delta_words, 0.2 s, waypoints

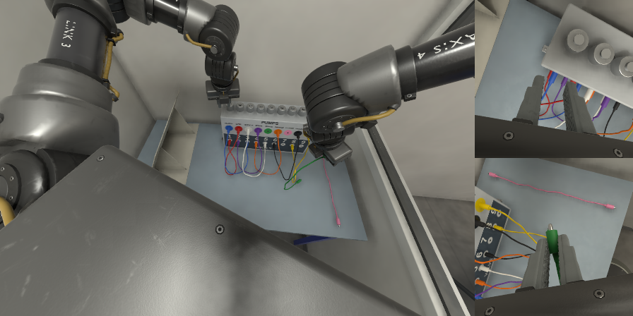R 278 412 267, 46 87 18, 40 -1 -92, 12. L -53 428 520, -4 93 36, 99 0 13, 25. Base. Head 28 58. Camera 1610, 0 85 53, 100 0 0

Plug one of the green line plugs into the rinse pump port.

R left 35 down 16 away 48 tipaway 1 ccw 16 tipright 1 close 12 L right 0 B500500500 E500499
